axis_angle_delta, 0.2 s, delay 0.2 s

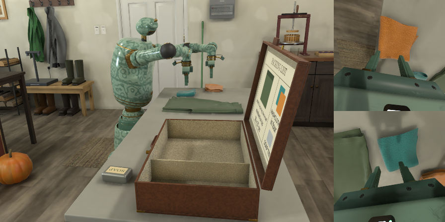R 436 -126 105, 0 8 -100, -2 100 8, 50. L 603 105 103, 1 -7 -100, 0 -100 7, 50. Base. Camera 633 -2091 546, -16 94 -31, 99 16 -4

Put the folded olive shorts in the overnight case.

right position: 0.2 0.3 0.7; rotation: -1.00 0.06 0.05 4.4
left position: -0.2 -0.6 0.8; rotation: 1.00 0.05 0.04 4.0
base: 0.0 0.0 0.0
